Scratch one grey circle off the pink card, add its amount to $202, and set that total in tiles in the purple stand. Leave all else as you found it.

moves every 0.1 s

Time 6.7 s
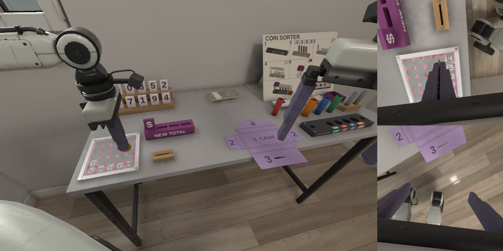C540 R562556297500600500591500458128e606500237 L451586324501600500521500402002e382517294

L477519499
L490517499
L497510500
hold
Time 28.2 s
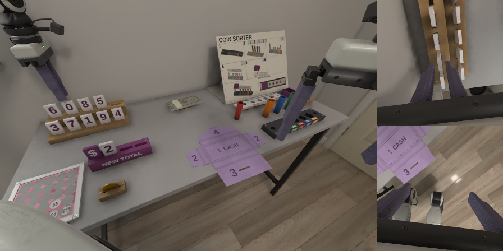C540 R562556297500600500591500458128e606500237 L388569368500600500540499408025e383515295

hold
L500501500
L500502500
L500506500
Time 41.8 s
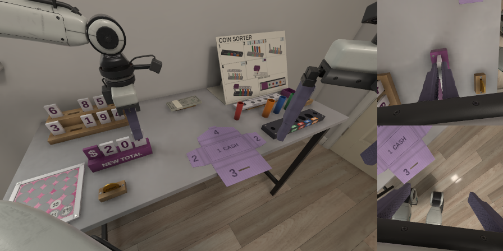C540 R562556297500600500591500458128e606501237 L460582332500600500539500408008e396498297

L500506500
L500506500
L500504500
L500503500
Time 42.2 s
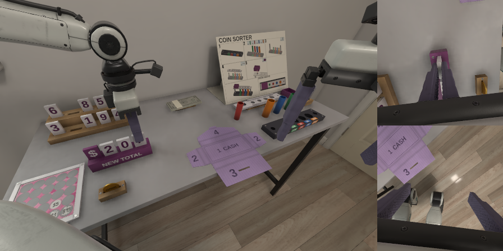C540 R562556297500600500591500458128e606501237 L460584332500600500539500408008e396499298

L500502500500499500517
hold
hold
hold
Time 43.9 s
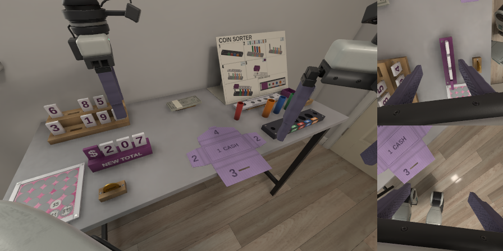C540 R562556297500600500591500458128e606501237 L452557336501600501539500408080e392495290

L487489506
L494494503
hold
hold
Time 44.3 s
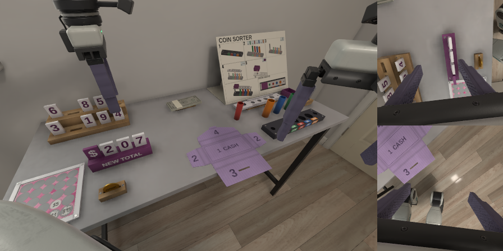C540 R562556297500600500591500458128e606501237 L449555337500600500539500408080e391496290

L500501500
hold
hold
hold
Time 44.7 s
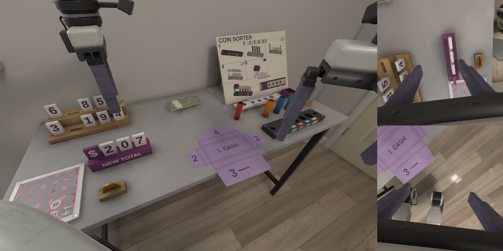C540 R562556297500600500591500458128e606501237 L449555337500600501539501408080e391496290

hold
hold
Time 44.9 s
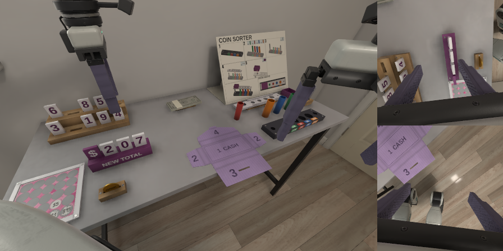C540 R562556297500600500591500458128e606501237 L449555337500600501539501408080e391496290

hold
hold
hold
hold
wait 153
done
